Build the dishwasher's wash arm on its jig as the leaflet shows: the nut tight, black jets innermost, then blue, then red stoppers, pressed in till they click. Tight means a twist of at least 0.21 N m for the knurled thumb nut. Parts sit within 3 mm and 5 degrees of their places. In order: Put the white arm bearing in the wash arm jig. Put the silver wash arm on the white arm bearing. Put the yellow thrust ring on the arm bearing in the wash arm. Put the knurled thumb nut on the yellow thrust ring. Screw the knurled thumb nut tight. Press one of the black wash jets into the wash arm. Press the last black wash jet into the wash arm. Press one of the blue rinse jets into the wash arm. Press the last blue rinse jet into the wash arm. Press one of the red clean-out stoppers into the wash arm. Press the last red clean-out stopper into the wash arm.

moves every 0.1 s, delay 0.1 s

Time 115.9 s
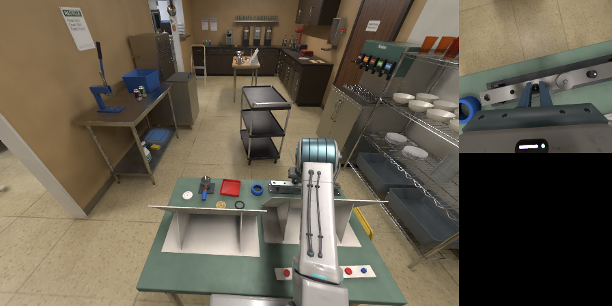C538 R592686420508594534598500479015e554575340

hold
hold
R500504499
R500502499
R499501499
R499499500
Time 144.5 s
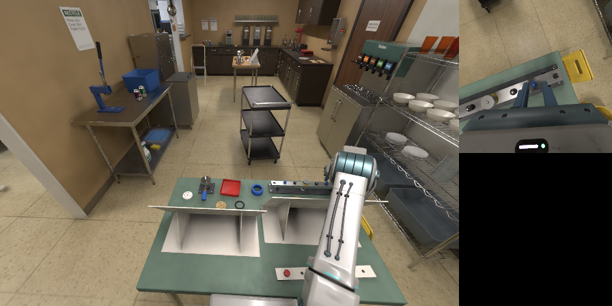C538 R637677414513593535594500465027e579584334

R517463458497515501500
R519468454497517502500
R521471452498518502500
R522473450498518501500
R522475449498517500510
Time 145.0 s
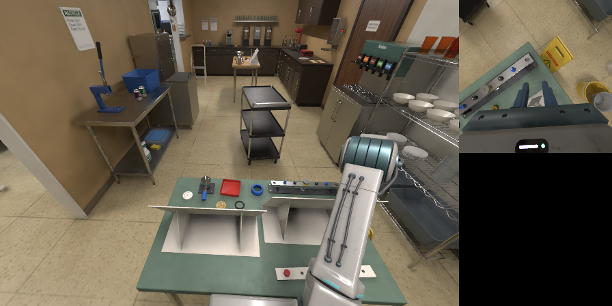C538 R646659392520594528580501440027e575566326

R522477449498517500500
R522479448499517500500
R521480447499517500500
R519481446499517499500
R515483445499518499500
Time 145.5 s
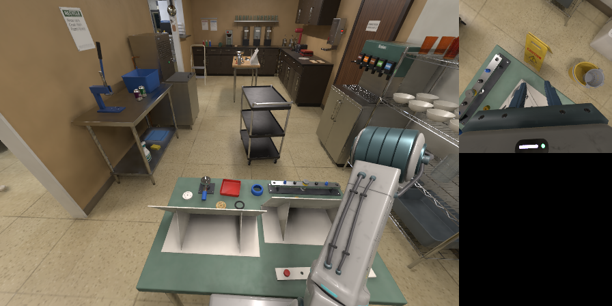C538 R656648365527594519559500419037e572554316

R511486443500518499500
R502491442500518498500e485482484
R493496442500517498500e480481485
R479504448500516498500
R469510454500514498500
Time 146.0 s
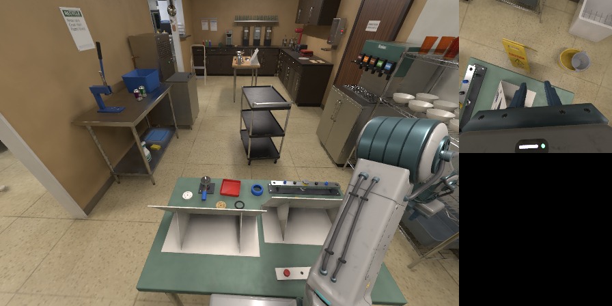C538 R657643337534593511532499405037e566545307

R461517462500512498500
R456522468500510498500
R455528474500508499500
R456532478500506499500
R459537482500505499500
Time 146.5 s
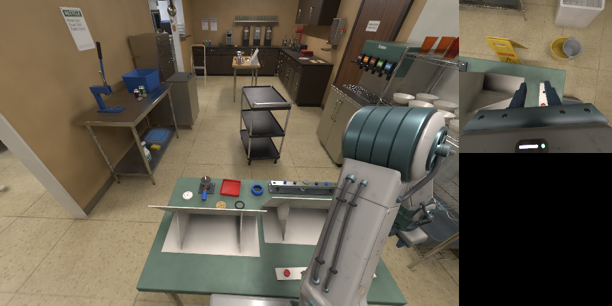C538 R636654320539592505514500401037e554538301

R460541485500505499500
R464545488500504500500
R469548490500503500500
R476548491
R481546493
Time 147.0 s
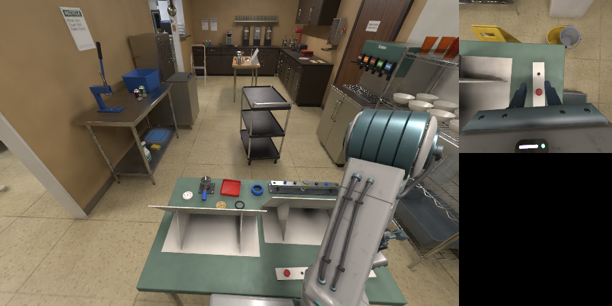C538 R618676314540591502507500400037e557541305

R487535496501500501500
R492524499
R497513500
R499508500500500500500
R500504500
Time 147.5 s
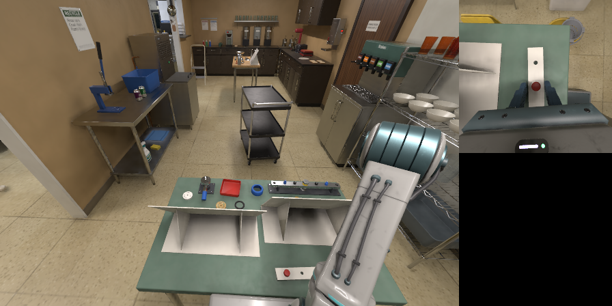C538 R613690312540592503507500400037e571549310

R500503500
hold
hold
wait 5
R500501500
hold
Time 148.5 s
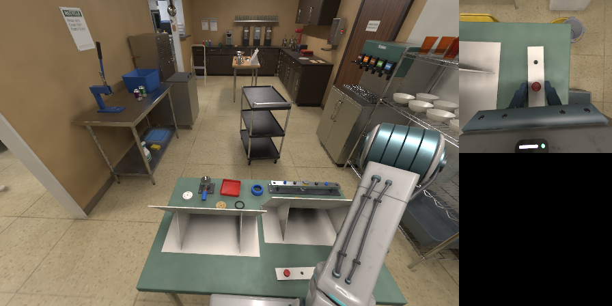C538 R613691313540592503507500400037e572551311

hold
hold
R500506499
R501512499
R501514499
R501510500
